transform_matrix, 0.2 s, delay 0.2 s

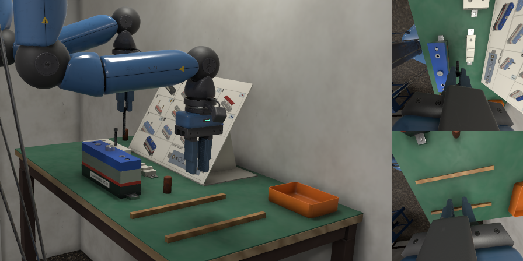R 387 -281 111, 0 0 -100, 100 0 0, 23. L 388 55 191, 0 1 -100, 98 -22 0, 12. Base. Camera -248 -1121 415, 59 78 -21, 81 -59 4
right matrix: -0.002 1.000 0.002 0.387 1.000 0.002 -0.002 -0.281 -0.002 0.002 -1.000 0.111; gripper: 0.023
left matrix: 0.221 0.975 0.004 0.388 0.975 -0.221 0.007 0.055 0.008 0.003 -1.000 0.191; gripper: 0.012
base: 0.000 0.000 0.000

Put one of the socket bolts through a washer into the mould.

right matrix: -0.002 1.000 0.002 0.387 1.000 0.002 -0.001 -0.281 -0.001 0.002 -1.000 0.111
left matrix: -0.210 0.978 0.002 0.344 0.978 0.210 -0.002 -0.034 -0.002 0.001 -1.000 0.192; gripper: 0.000
